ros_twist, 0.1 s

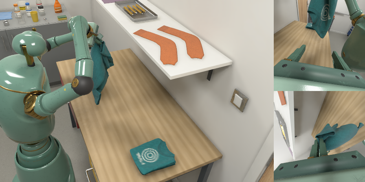R 472 -70 528, 57 42 -71, -46 -55 -70, 5. L 466 227 276, 0 -93 -37, -100 0 -1, 90. Base. Camera 163 -1237 1142, 33 71 -62, 92 -40 3

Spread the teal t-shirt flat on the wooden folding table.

right_twist: {linear: {x: -0.009, y: -0.014, z: 0.079}, angular: {x: -0.02, y: 0.02, z: 0.69}}
right_gripper: {position: 0.000}
left_twist: {linear: {x: 0.000, y: 0.000, z: 0.000}, angular: {x: 0.00, y: 0.00, z: 0.00}}
left_gripper: {position: 0.090}
cmd_vel: {linear: {x: 0.000, y: 0.000}, angular: {z: 0.00}}
